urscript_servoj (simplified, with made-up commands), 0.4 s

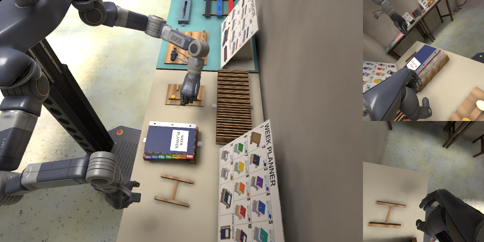R joints 73 74 -80 94 73 -102 127, 443 -364 186, 20 54 -82, -28 -77 -57, 29, tips 14 25 124, 23 68 126, 7 69 125, -10 40 66, -22 39 59. L joints 37 58 -72 73 89 -80 -67, 498 102 119, -1 -2 -100, 8 100 -2, 18, tips 17 -23 107, 17 -70 108, 6 -43 74, -10 -40 66, -21 -39 59. Torso joints 628. Base. Camera 694 -528 956, -19 52 -84, 96 28 -5
right: servoj([1.2785, 1.2893, -1.3961, 1.6391, 1.2680, -1.7775, 2.2250])
right: rq_move(178)
right: set_thumb([0.014, 0.025, 0.124])
right: set_index([0.023, 0.068, 0.126])
right: set_middle([0.007, 0.069, 0.125])
right: set_ring([-0.010, 0.040, 0.066])
right: set_little([-0.022, 0.039, 0.059])
left: servoj([0.6495, 1.0100, -1.2550, 1.2781, 1.5500, -1.3941, -1.1667])
left: rq_move(206)
left: set_thumb([0.017, -0.023, 0.107])
left: set_index([0.017, -0.070, 0.108])
left: set_middle([0.006, -0.043, 0.074])
left: set_ring([-0.010, -0.040, 0.066])
left: set_little([-0.021, -0.039, 0.059])
set_torso([0.628])
set_base([0.000, 0.000, 0.0000])

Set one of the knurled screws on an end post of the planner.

right: servoj([1.2793, 1.2876, -1.3981, 1.6390, 1.2660, -1.7758, 2.2246])
right: rq_move(179)
right: set_thumb([0.015, 0.025, 0.124])
right: set_little([-0.021, 0.039, 0.059])
left: servoj([0.6521, 1.0450, -1.2563, 0.9595, 1.6107, -1.5235, -1.6301])
left: rq_move(205)
set_torso([0.629])
set_base([0.000, 0.000, 0.0002])
